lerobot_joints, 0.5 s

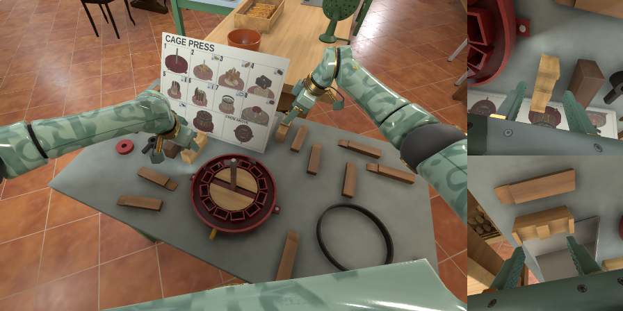R joints 59 30 -46 58 -142 93 110, 613 -267 98, 18 29 -94, -83 56 1, 65. L joints 74 26 -91 84 82 -71 49, 544 79 76, 28 -20 -94, 57 82 0, 56. Torso joints 387. Base. Camera 122 -10 593, 57 -8 -82, -13 -99 0
{"right_j1.pos": 59.4, "right_j2.pos": 30.1, "right_j3.pos": -45.7, "right_j4.pos": 58.0, "right_j5.pos": -142.0, "right_j6.pos": 92.8, "right_j7.pos": 110.1, "right_grip.pos": 59, "left_j1.pos": 73.6, "left_j2.pos": 25.8, "left_j3.pos": -91.0, "left_j4.pos": 84.3, "left_j5.pos": 81.6, "left_j6.pos": -70.8, "left_j7.pos": 48.6, "left_grip.pos": 51, "t1.pos": 386.5, "forward.pos": 0.0, "left.pos": 0.0, "turn_left.pos": 0.0}

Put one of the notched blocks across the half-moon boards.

{"right_j1.pos": 59.1, "right_j2.pos": 30.1, "right_j3.pos": -45.6, "right_j4.pos": 58.1, "right_j5.pos": -142.1, "right_j6.pos": 92.1, "right_j7.pos": 110.2, "right_grip.pos": 58, "left_j1.pos": 73.5, "left_j2.pos": 25.7, "left_j3.pos": -91.0, "left_j4.pos": 84.1, "left_j5.pos": 81.5, "left_j6.pos": -70.6, "left_j7.pos": 48.4, "left_grip.pos": 51, "t1.pos": 386.5, "forward.pos": 0.1, "left.pos": 0.0, "turn_left.pos": 0.0}
